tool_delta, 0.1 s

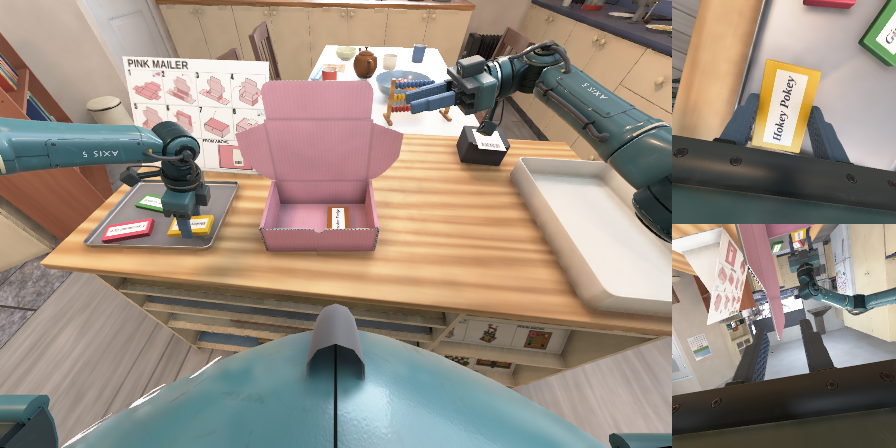R 149 198 487, -97 26 -2, 1 -2 -100, 35. L -339 436 393, -27 96 -4, -8 2 100, 53. Base. Head 0 48. Camera 1274, 0 74 67, 100 0 0

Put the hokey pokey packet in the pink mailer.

R500500500 L504500469500500500486 B500500500
